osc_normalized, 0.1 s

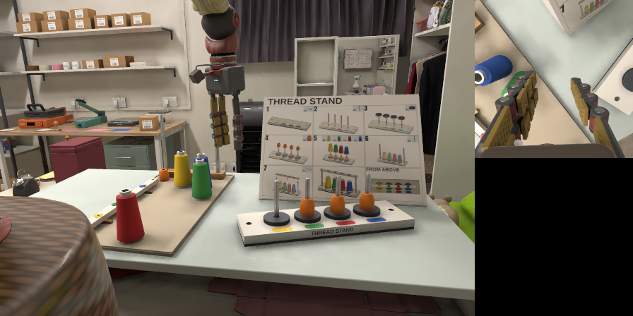R 645 -181 975, 7 -2 -100, -60 -80 -3, 46. Base. Camera -169 -351 1142, 95 18 -25, 17 -98 -3

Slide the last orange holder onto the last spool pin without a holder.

[0.075, 0.112, -0.005, -0.008, -0.015, 0.108, 0.30, 0.000, 0.000, 0.000]
